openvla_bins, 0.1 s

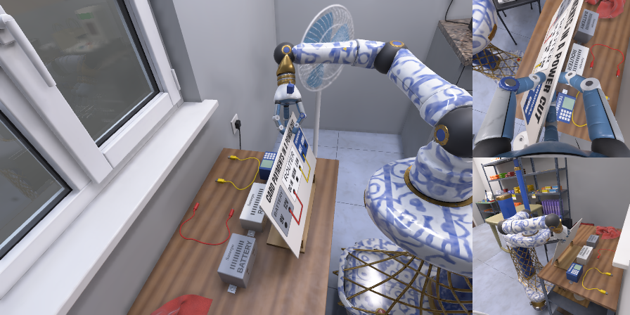R 174 -90 826, 5 100 1, -82 4 58, 23, tips 0 -19 146, 16 9 147, -18 10 147. Base. Camera 771, -16 -74 -65

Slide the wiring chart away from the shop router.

128 129 128 128 128 128 39 128 129 128 128 128 128 128 128 128 128 128 128
